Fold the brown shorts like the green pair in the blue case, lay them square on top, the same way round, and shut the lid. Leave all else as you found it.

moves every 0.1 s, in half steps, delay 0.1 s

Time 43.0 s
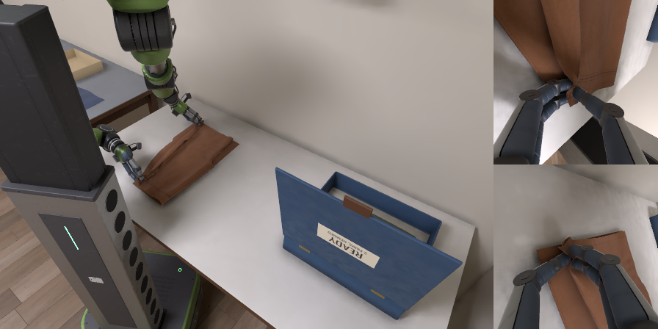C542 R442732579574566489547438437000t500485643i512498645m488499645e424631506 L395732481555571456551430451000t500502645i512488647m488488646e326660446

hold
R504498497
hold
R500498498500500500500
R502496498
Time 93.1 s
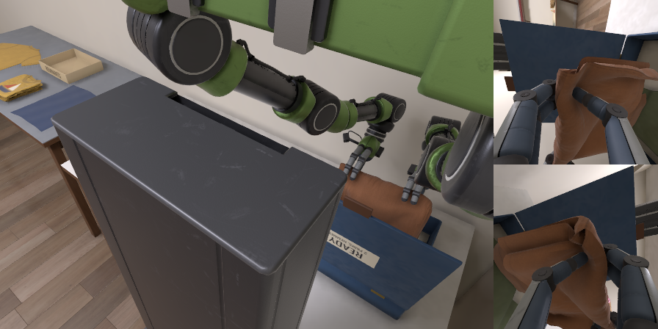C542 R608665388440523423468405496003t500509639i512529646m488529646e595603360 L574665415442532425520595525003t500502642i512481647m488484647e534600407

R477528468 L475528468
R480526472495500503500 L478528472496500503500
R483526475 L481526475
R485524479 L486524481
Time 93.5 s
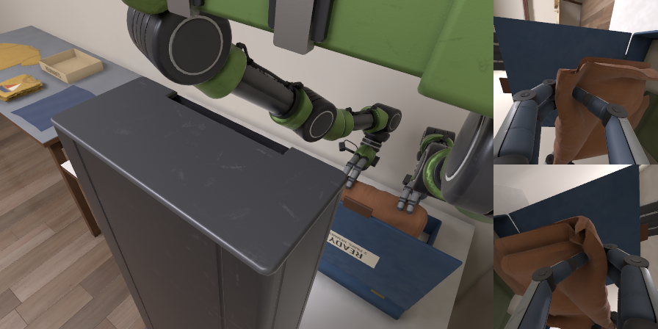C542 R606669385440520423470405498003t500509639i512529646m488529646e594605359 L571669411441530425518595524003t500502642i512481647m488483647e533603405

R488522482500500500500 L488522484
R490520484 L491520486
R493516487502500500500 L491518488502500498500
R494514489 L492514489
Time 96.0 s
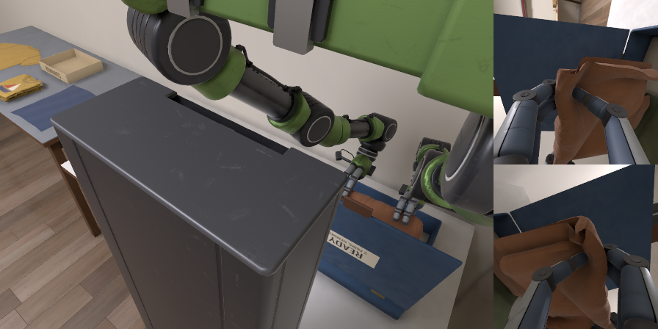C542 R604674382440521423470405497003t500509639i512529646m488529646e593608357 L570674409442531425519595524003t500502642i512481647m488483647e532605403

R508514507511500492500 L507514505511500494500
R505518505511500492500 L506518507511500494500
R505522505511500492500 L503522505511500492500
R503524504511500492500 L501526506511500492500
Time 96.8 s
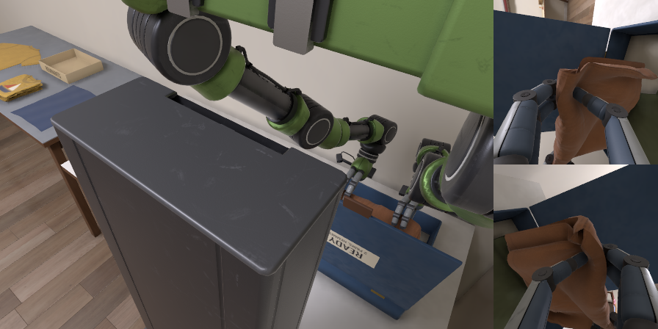C542 R607682385443535426461409487003t500509639i512529646m488529646e592609355 L573682411445544429527590535003t500503642i512481647m488484647e531606402

R500528500511500492500 L498528500509500492500
R500524500509500492500 L498526500509500494500
R500522498509500494500 L498522500507500494500
R500518500507500494500 L498518500507500494500
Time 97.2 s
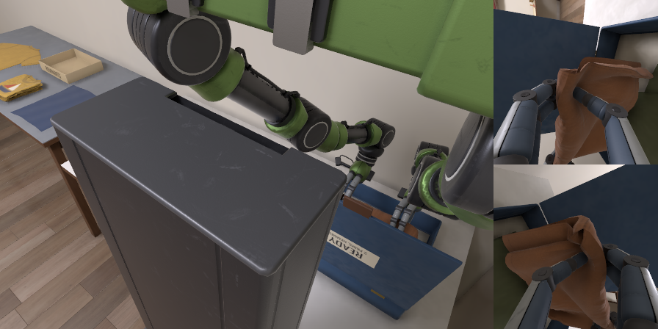C542 R607687385444541428458411482003t500509639i512529646m488529646e592610354 L573687411446549431530587539003t500503642i512481647m488484647e530608401

hold
R498504498 L498504498
hold
hold
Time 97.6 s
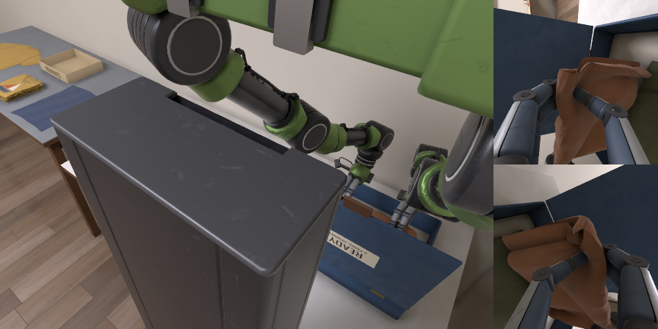C542 R607689385445543429456412481003t500509639i512529646m488529646e591611354 L573689412447551432531586540003t500503643i512481647m488484647e530608401

hold
hold
hold
hold
B502500500
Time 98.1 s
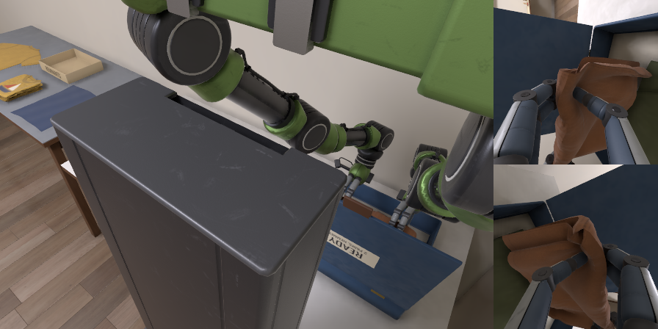C542 R607689385445543429456412481003t500509639i512529646m488529646e591611354 L573689412447551432531586540003t500503643i512481647m488484647e530608401

B509500500
B520500500
B528500499
B529500499
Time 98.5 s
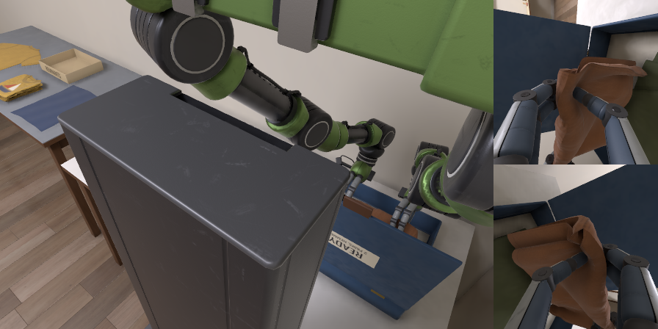C542 R611688390445544429456412480003t500509639i512529646m488529646e596610360 L577688416447552432532586541003t500503643i512481647m488484647e535608407

B522500500
hold
hold
hold
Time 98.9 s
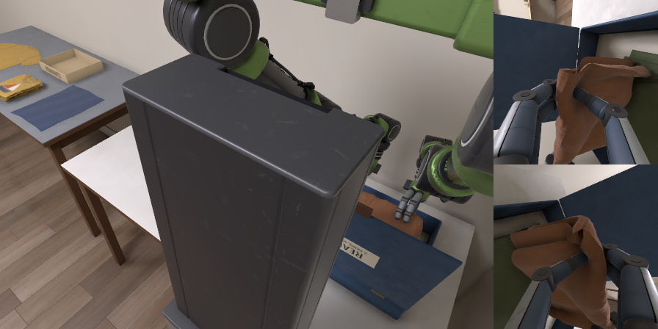C542 R617690397445543429456412481003t500509639i512529646m488529646e599612363 L582690423447551432531586540003t500503643i512481647m488484647e537609410

hold
hold
hold
hold
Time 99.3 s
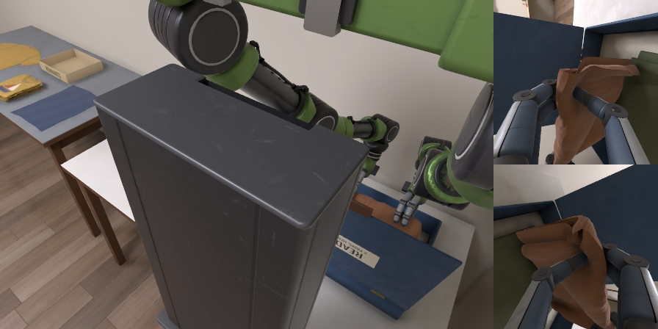C542 R614688394445544429456412480003t500509639i512529646m488529646e599610364 L580688420447551432532586541003t500503643i512481647m488484647e538608411

hold
hold
hold
hold
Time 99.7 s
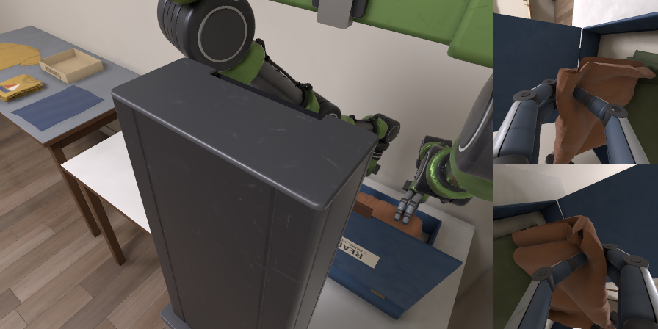C542 R615689395445543429456412481003t500509639i512529646m488529646e599611363 L581689422447551432531586540003t500503643i512481647m488484647e537609410

hold
hold
hold
hold
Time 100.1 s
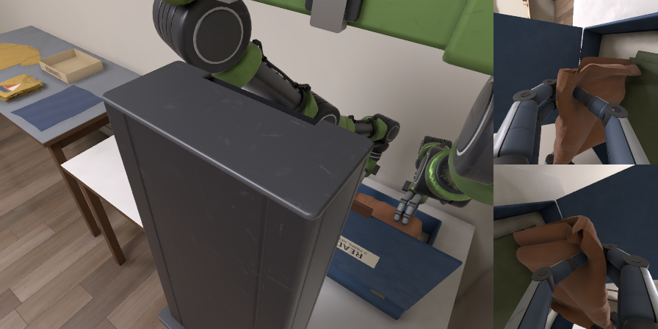C542 R615689395445543429456412481003t500509639i512529646m488529646e599611364 L581689421447551432531586540003t500503643i512481647m488484647e538608411

hold
L495496495
hold
hold
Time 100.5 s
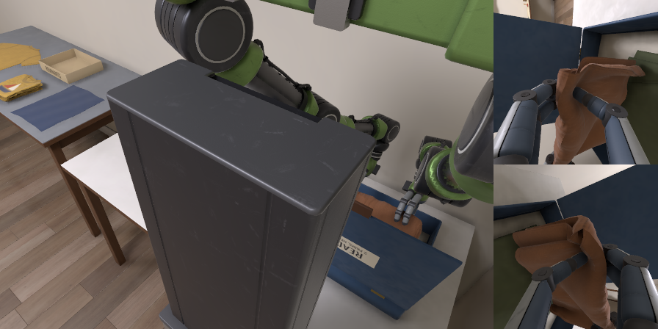C542 R615689395445543429456412481003t500509639i512529646m488529646e599611363 L581689421447551432531586540003t500503643i512481647m488484647e537609410

hold
hold
hold
hold
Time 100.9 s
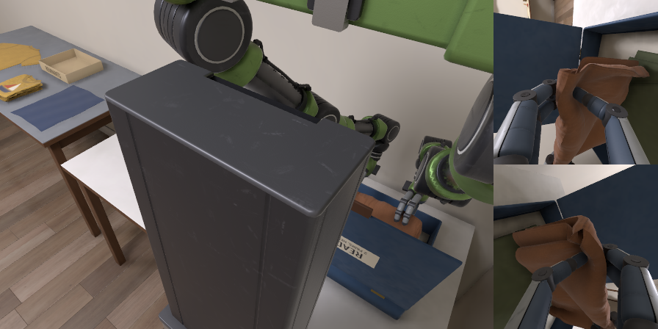C542 R615689395445543429456412481003t500509639i512529646m488529646e599611364 L581689421447551432531586540003t500503643i512481647m488484647e537608410

hold
hold
hold
hold
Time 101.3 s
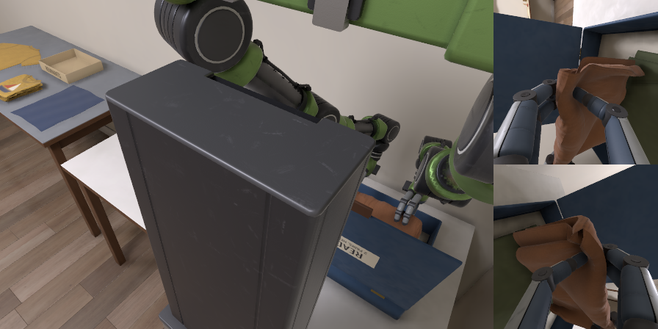C542 R615689395445543429456412481003t500509639i512529646m488529646e599611363 L581689421447551432531586540003t500503643i512481647m488484647e537609410

hold
hold
hold
hold
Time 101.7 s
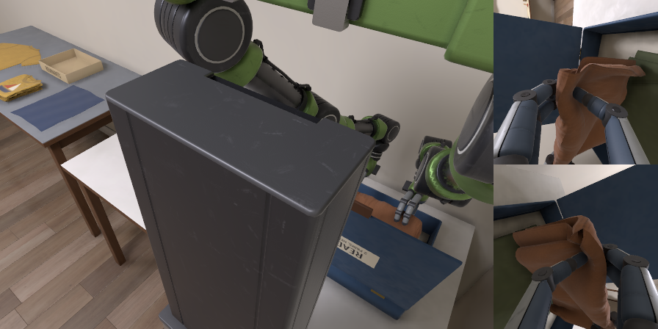C542 R615689395445543429456412481003t500509639i512529646m488529646e599611364 L581689421447551432531586540003t500503643i512481647m488484647e537608410

hold
R495502497 L496502499
R495510497502500500500 L494508499502500498500
R495516497504500497500 L496514499504500497500
R497518496505500497500 L496518499505500497500
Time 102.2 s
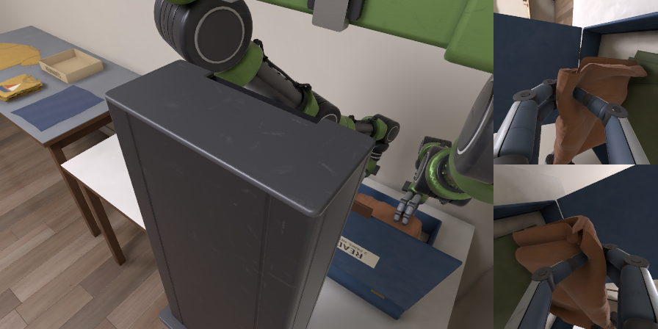C542 R615690395445544429456412480003t500509639i512529646m488529646e599610364 L581690421447551432532586541003t500503643i512481647m488484647e537608411

R497520496507500494500 L496522499507500494500
R497522496507500494500 L496524499507500494500
R498526498509500494500 L498526498509500494500
R500526500509500492500 L498526500509500494500
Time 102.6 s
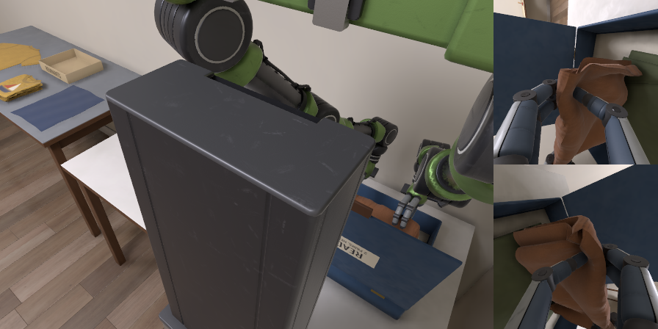C542 R615694395446547430454414477003t500509639i512529646m488529646e598611363 L581694422449555434534584543003t500503643i512481647m488484647e537609410

R506526507512500491500 L503526505512500491500
R511526512514500489500i500484496 L509526512514500489500
R514526519518500486500 L514526519518500486500
R517526525518500486500 L517526525519500484500
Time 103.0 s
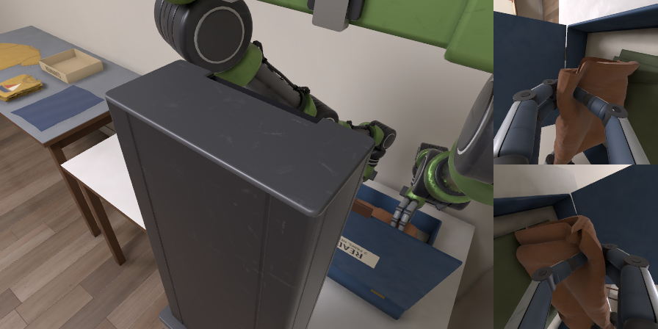C542 R616698397448554434450418472003t500509639i512529646m488529646e598612362 L582698423451561438537579549003t500503643i512482647m488484647e536610409

R517526525519500486500 L517526525519500484500
R517524525519500486500 L515526525519500486500t500482490
R517524521518500486500t500511493 L515526523518500486500
R514524519518500486500 L515526521518500486500
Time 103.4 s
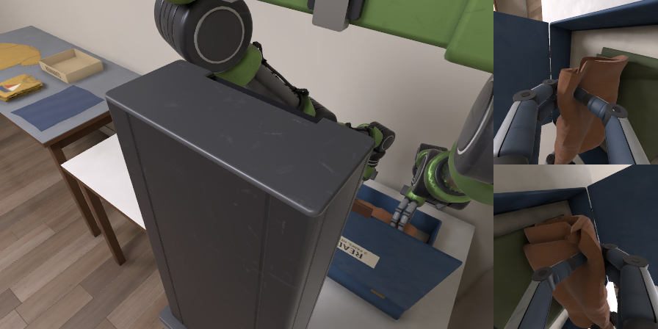C542 R619703401453564439444425464003t500508640i512528646m488529646e598612362 L585703427457571444543571556004t500503643i512482647m488484647e536611409

R514524519516500487500 L514524518516500487500
R512522518516500488500 L512522516516500488500
R512520516514500489500 L509518514514500489500
R509516512512500491500 L507516513512500491500
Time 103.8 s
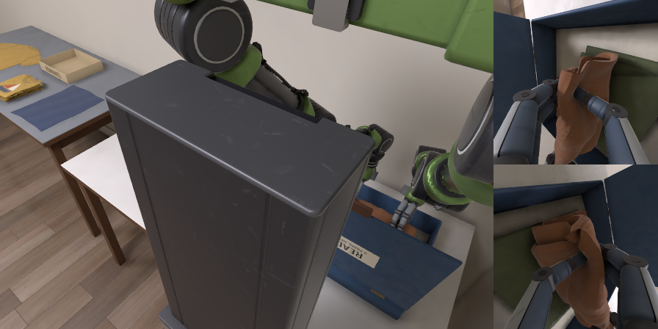C542 R622708405458573446439433458003t500508640i512528646m488529646e597613362 L588708431462579451548562562004t500504643i512482647m488484647e535612408

R506510507 L504510509
hold
hold
hold
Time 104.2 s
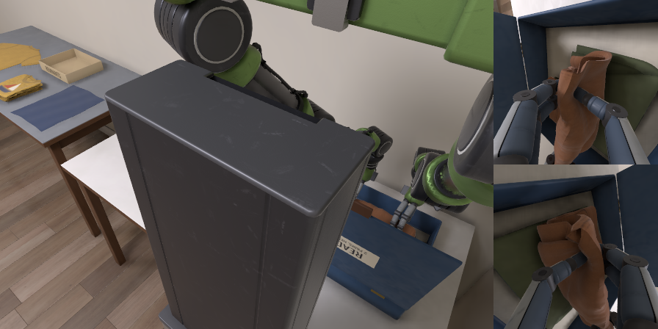C542 R623710406460575448437436456003t500508640i512528646m488529646e597613362 L589710432464581454550559564004t500504643i512482646m488484647e535612408

hold
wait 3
R498498498
hold
hold
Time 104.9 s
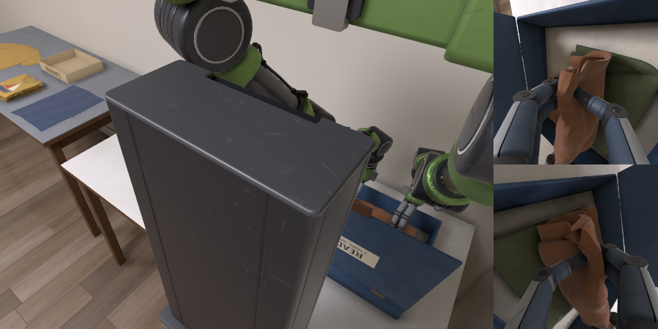C542 R624710406460575448437436456003t500508640i512528646m488529646e598613362 L589710433464581454550559564004t500504643i512482646m488484647e535612408

hold
hold
R498498498504500497500 L500500500504500497500
R500502502505500497500 L503504504507500494500
R503506505509498494500 L506508507509500492500
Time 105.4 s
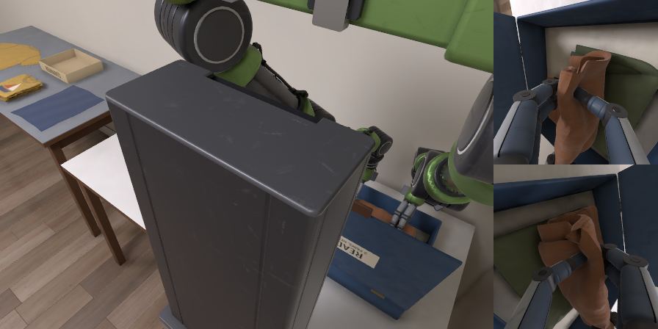C542 R624710407460576449437437455003t500508640i512528646m488529646e597613361 L589710433465582454550558565004t500504643i512482646m488484647e535612408

R506510511511498494500 L506510511511500492500
R511514514513496493500 L509514514512500489500
R512516516515496493500 L512516516514500489500
R514518518516496490500 L512518518516500488500
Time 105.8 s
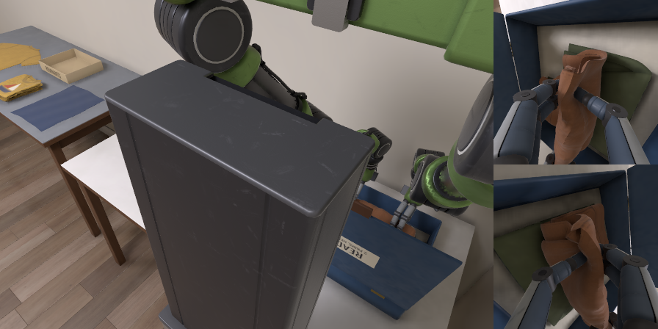C542 R625712408463580452436441451003t500508640i512528646m488529646e597614361 L591712435468586459552552568004t500504643i512482646m488484647e534613407

R512518518518496490500 L512520518518500488500
R512518518518496490500 L512520518518500486500
R512518516516496490500 L512520518518500486500
R512520516516496490500 L512518518518500486500
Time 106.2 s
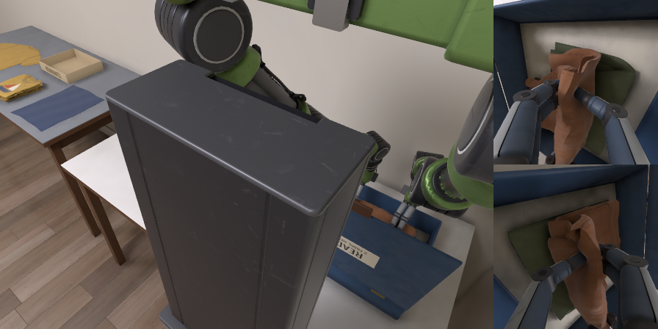C542 R628716412468586459434449445003t500508640i512528646m488529646e596615359 L594716438474591467555542572004t500504643i512482646m488484647e533614406

R511520514516496490500 L510518516518500486500
R511518514516496490500 L509518514516500487500
R511518512516496490500m500484496 L509518512516500487500
R509514512514496491500 L508516511516500488500
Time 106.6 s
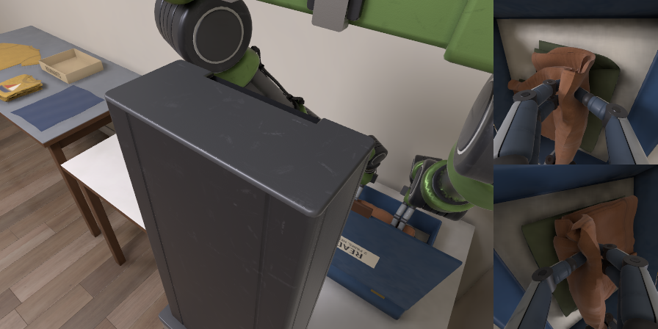C542 R630719415473590466433457439003t500508640i512528646m488528646e596616358 L596719441481595475558532575004t500504644i512482646m488484646e532616405

R508514511512496491500 L506514511514500489500
R506512509511496494500 L506512509512500491500
R505510505509496494500 L504510507511500492500
R503506504507498496500
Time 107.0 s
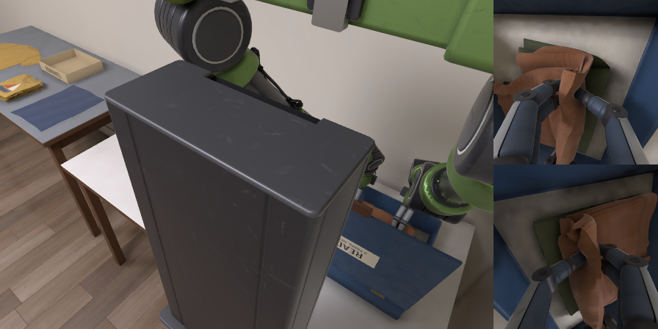C542 R632722417478593472433465435003t500507640i512528646m488528646e596617358 L598722443486598482560522577004t500504644i512482646m488484646e531616404

hold
hold
hold
hold
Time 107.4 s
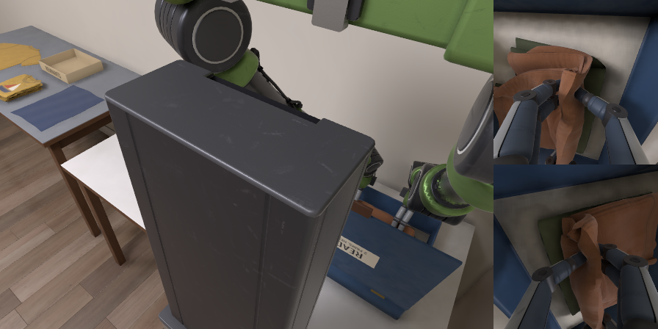C542 R632723417479594474433466434003t500507641i512528646m488528646e595617357 L598723444488598484560520577004t500504644i512482646m488484646e531617403

Rt500508494i500486496m500486496 L498498498t500485491i500515494m500515494
Rt500488502i500494498m500494498 Lt500503498i500503498m500502498
Rt500467505i500503500m500503500 Lt500522502i500488500m500487500
Rt500464505i500508501m500508501 Lt500525502i500483501m500481500
Rt500468502 Lt500530502i500482501m500481501
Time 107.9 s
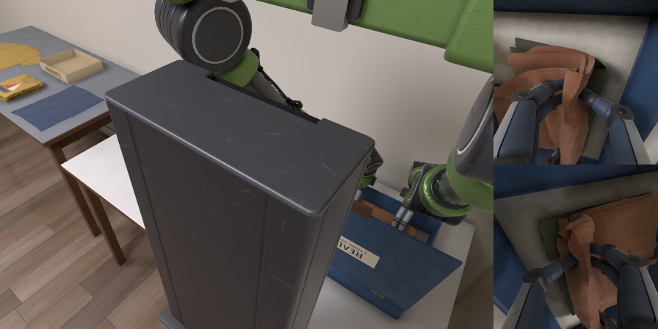C542 R632723417479594474433466434031t500481645i512529646m488529646e595617357 L598723444488598484560520577029t500521645i512474646m488475646e531617403

Rt500482500 Lt500516500i500491500m500490500
Rt500492500i500502500 Lt500507500
Rt500498500 Lt500499500
Lt500499500
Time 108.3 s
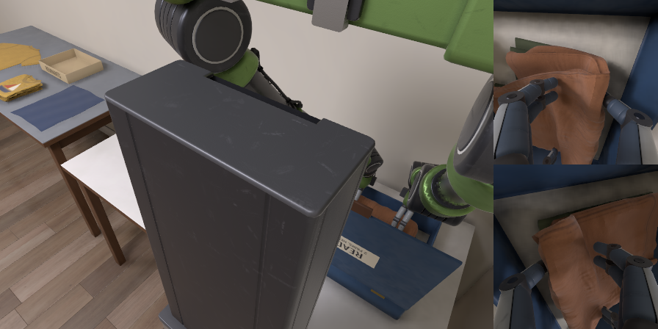C542 R632723417479594474433467434053t500464646i512534647m488534647e595617357 L598723444488598484560520577054t500536646i512466646m488466646e531617403

Rt500501500
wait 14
R500496500 L498496500
R502494502500500498500 L501494504502502500500
R503492505 L503492505
R504490507 L504490507
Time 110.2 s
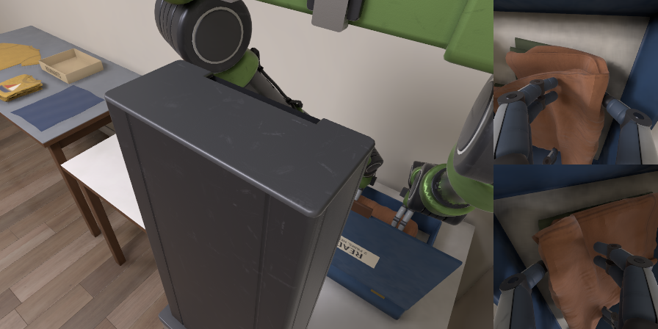C542 R633722418479594473433467434053t500464646i512534647m488534647e596616358 L598722444488598484560520577053t500536646i512466646m488465646e531616404

R504486507502502498500 L504486507
R506484507 L504484509
R506482507 L506482509
R506482509500502500500 L506482509
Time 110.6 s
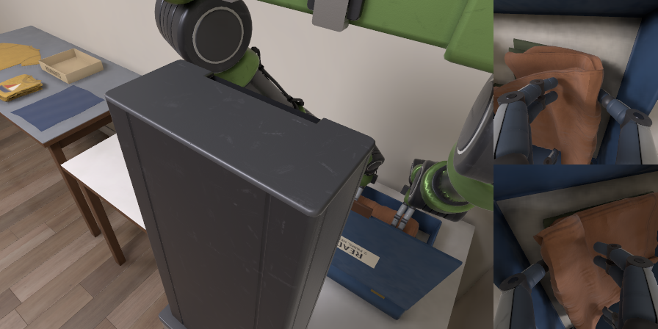C542 R634721419480594474432467434053t500464646i512534647m488534647e596616358 L599721446488598485561519577053t500536646i512466646m488465646e532615405

R508480511 L506480509
R508478511500502500500 L506478511
R508476509 L506476511498500500500
R508472511498502500500 L506472511
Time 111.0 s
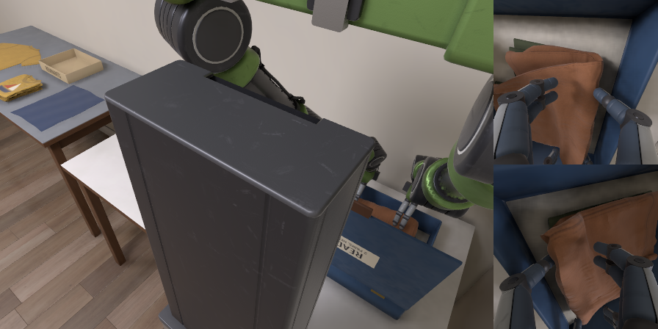C542 R635718421480594474431467435053t500464646i512534647m488534647e597614360 L601718448488598485561519577053t500536645i512466646m488465646e533614406

R506470509496502501500 L506470511496500503500
R506466509496502501500 L506468511496500503500
R504466507495502503500 L504466509495500505500
R503464505495502503500 L504464507493500506500
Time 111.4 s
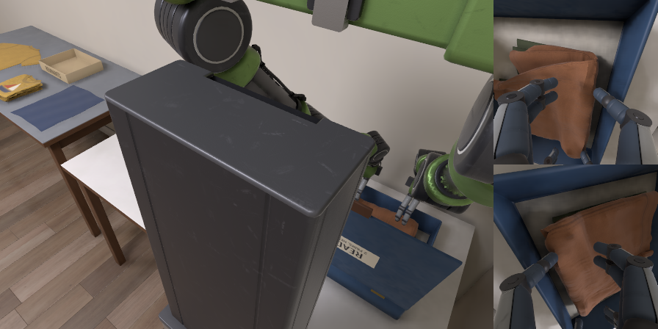C542 R637714423479594472431466436053t500464646i512534647m488534647e598613362 L603714450486598483560522577053t500536645i512466646m488465646e534613407

R503460505493502504500 L503462505491500506500
R503458504493502506500 L503458505489500506500
R503456504491502506500 L501456504489500508500
R500456502489502506500 L498454502489500508500
